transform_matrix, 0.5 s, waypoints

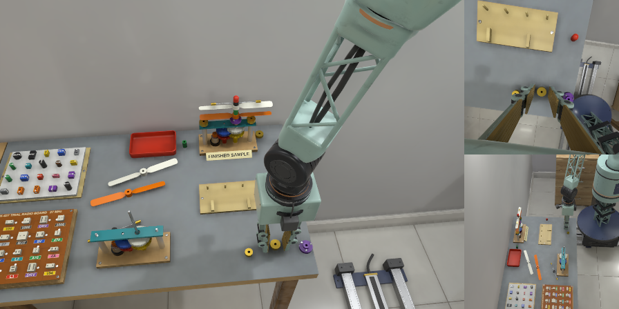R 265 -605 27, 0 0 -100, -86 50 0, 40. Base. Camera 600 -331 879, -37 -51 -78, -81 58 1
matrix: -0.502 -0.865 0.004 0.265 -0.865 0.502 -0.001 -0.605 -0.001 -0.004 -1.000 0.027; gripper: 0.040
base: 0.000 0.000 0.000

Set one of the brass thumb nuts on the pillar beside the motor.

matrix: -0.502 -0.865 0.004 0.265 -0.865 0.502 -0.002 -0.605 -0.001 -0.004 -1.000 0.027; gripper: 0.000
base: 0.000 0.000 -0.001
